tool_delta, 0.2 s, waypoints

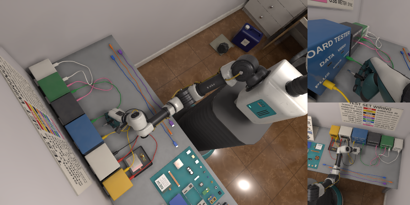R -47 1083 211, -32 91 -27, -65 0 76, 3, tips 19 34 106, 18 58 108, 7 46 63, -10 43 56, -22 42 51. Base. Camera 1118, 18 94 30, 98 -18 0

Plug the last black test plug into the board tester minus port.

R520502519499500501497t501509495i502490493m500500500r500500500l500500500 B500500500
